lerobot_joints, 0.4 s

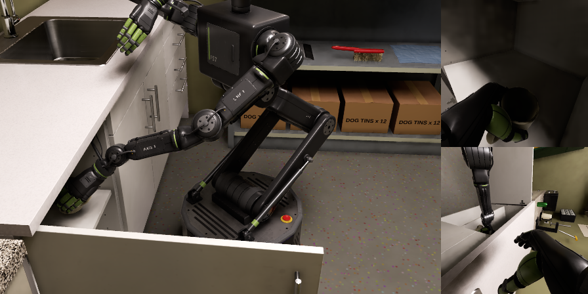R joints 123 43 -77 137 -99 95 -159, 369 -141 1012, 53 -49 -69, 58 81 -13, 92, tips 15 -7 125, 21 100 125, 4 100 126, -13 101 122, -28 100 105. L joints 51 -9 -57 34 14 -27 87, 663 -104 586, 19 -62 -76, -95 -31 1, 73, tips 14 -6 126, 21 -95 127, 4 -92 126, -12 -94 122, -28 -96 107. Torso joints 240. Camera 1033 1104 1499, -54 -65 -54, -77 64 -1
{"right_j1.pos": 122.9, "right_j2.pos": 43.3, "right_j3.pos": -76.9, "right_j4.pos": 137.5, "right_j5.pos": -98.6, "right_j6.pos": 94.7, "right_j7.pos": -158.9, "right_grip.pos": 96, "right_thumb_x.pos": 15.1, "right_thumb_y.pos": -6.9, "right_thumb_z.pos": 124.6, "right_index_x.pos": 20.8, "right_index_y.pos": 100.3, "right_index_z.pos": 125.3, "right_middle_x.pos": 3.8, "right_middle_y.pos": 100.3, "right_middle_z.pos": 125.7, "right_ring_x.pos": -12.5, "right_ring_y.pos": 101.2, "right_ring_z.pos": 121.9, "right_little_x.pos": -28.3, "right_little_y.pos": 99.7, "right_little_z.pos": 104.9, "left_j1.pos": 51.3, "left_j2.pos": -8.6, "left_j3.pos": -57.3, "left_j4.pos": 33.6, "left_j5.pos": 13.5, "left_j6.pos": -27.1, "left_j7.pos": 86.8, "left_grip.pos": 76, "left_thumb_x.pos": 14.5, "left_thumb_y.pos": -6.2, "left_thumb_z.pos": 125.7, "left_index_x.pos": 20.7, "left_index_y.pos": -95.3, "left_index_z.pos": 127.0, "left_middle_x.pos": 4.0, "left_middle_y.pos": -92.2, "left_middle_z.pos": 126.0, "left_ring_x.pos": -12.4, "left_ring_y.pos": -94.4, "left_ring_z.pos": 121.7, "left_little_x.pos": -27.6, "left_little_y.pos": -95.7, "left_little_z.pos": 106.7, "t1.pos": 240.2}

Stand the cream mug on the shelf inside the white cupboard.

{"right_j1.pos": 122.8, "right_j2.pos": 43.3, "right_j3.pos": -77.0, "right_j4.pos": 137.6, "right_j5.pos": -98.8, "right_j6.pos": 94.7, "right_j7.pos": -158.8, "right_grip.pos": 97, "right_thumb_x.pos": 15.2, "right_thumb_y.pos": -6.9, "right_thumb_z.pos": 124.6, "right_index_x.pos": 20.8, "right_index_y.pos": 100.4, "right_index_z.pos": 125.2, "right_middle_x.pos": 3.2, "right_middle_y.pos": 100.0, "right_middle_z.pos": 125.6, "right_ring_x.pos": -12.5, "right_ring_y.pos": 101.2, "right_ring_z.pos": 121.9, "right_little_x.pos": -28.2, "right_little_y.pos": 99.5, "right_little_z.pos": 105.3, "left_j1.pos": 52.6, "left_j2.pos": -9.5, "left_j3.pos": -62.1, "left_j4.pos": 29.4, "left_j5.pos": 15.6, "left_j6.pos": -23.9, "left_j7.pos": 89.8, "left_grip.pos": 60, "left_thumb_x.pos": 17.6, "left_thumb_y.pos": -34.6, "left_thumb_z.pos": 122.8, "left_index_x.pos": 20.1, "left_index_y.pos": -80.8, "left_index_z.pos": 128.6, "left_middle_x.pos": 3.2, "left_middle_y.pos": -86.2, "left_middle_z.pos": 126.0, "left_ring_x.pos": -12.4, "left_ring_y.pos": -94.2, "left_ring_z.pos": 121.7, "left_little_x.pos": -27.5, "left_little_y.pos": -95.9, "left_little_z.pos": 107.0, "t1.pos": 241.1}
